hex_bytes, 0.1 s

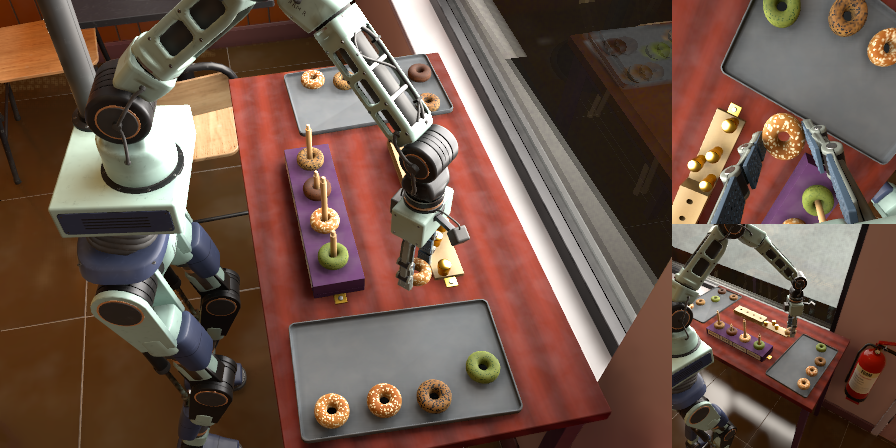R 130 990 731, 1 100 0, -59 1 -81, 51. Base. Camera 1113, -1 76 64, 100 1 0

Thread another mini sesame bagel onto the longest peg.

6EB7D2779800800800A32800800800
